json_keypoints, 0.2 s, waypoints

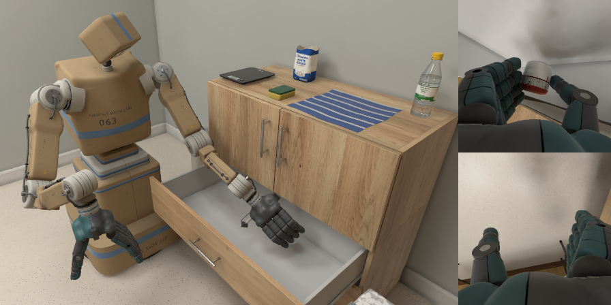R 644 -302 209, 20 3 -98, 25 96 8, 156, tips 0 -96 181, 43 93 184, 14 93 184, -14 93 184, -43 93 184. L 857 328 108, 63 43 -65, -72 63 -28, 57, tips 0 45 180, 43 -37 184, 14 -37 184, -14 -37 184, -43 -37 184. Camera 1461 -492 1013, -67 56 -49, 65 76 0
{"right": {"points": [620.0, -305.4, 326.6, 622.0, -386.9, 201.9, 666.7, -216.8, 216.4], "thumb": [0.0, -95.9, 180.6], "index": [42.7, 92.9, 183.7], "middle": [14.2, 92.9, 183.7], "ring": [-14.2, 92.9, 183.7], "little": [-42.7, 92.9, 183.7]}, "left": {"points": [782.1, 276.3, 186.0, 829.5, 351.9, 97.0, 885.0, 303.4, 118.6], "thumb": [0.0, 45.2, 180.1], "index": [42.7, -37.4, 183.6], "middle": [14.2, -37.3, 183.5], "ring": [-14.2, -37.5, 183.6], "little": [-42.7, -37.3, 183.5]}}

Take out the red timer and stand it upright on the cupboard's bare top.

{"right": {"points": [620.0, -306.6, 326.5, 622.3, -387.9, 201.7, 667.2, -217.9, 216.6], "thumb": [0.0, -95.8, 180.6], "index": [42.7, 92.8, 183.7], "middle": [14.2, 92.8, 183.7], "ring": [-14.2, 92.8, 183.7], "little": [-42.7, 92.8, 183.7]}, "left": {"points": [750.8, 239.3, 243.7, 803.1, 311.0, 156.9, 848.8, 271.2, 174.6], "thumb": [0.0, 26.3, 176.4], "index": [42.7, -29.6, 181.8], "middle": [14.2, -29.6, 181.8], "ring": [-14.2, -29.7, 181.8], "little": [-42.7, -29.6, 181.8]}}
